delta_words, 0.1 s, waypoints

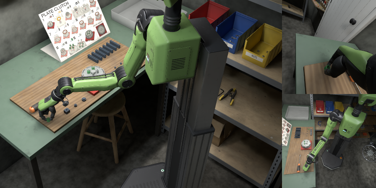R -406 1433 1319, 0 100 0, -99 0 -13, 3, tips 15 34 124, 16 60 125, 7 43 73, -10 40 64. Base. Camera 2317, 3 69 73, 100 -4 0

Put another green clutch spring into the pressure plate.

R up 20 close 2t500509498i501492498m500500496r500500496 B500500500
